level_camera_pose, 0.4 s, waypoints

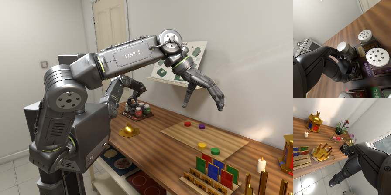R 152 192 535, 0 100 0, 96 0 -28, 81, tips 13 -10 103, 18 89 104, 3 90 105, -11 90 102, -24 88 86. L -145 539 1572, -1 100 0, 86 1 -52, 54, tips 13 -6 104, 20 -72 105, 6 -72 105, -8 -34 56, -18 -33 50. Base. Camera 1491, -1 29 96, 100 5 0
R538548384500600500596500472081t500500500i500500500m500500500r500500500l500500500 L464635643499600500586501448054t500500500i500500500m500500500r500500500l500500500 B500500500

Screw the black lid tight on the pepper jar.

L464635642500600500589500455054r500500499
